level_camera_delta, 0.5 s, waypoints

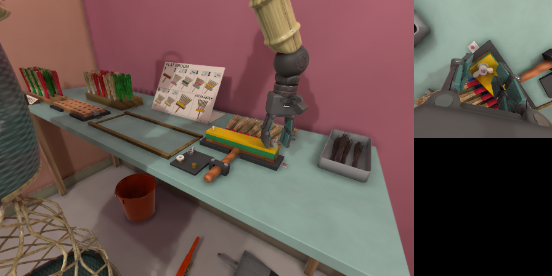R 222 272 541, 0 100 0, -100 0 -3, 50. Base. Camera 355, 1 45 89, 100 -2 0

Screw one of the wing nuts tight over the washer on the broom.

R500499500500372500500 B500500500
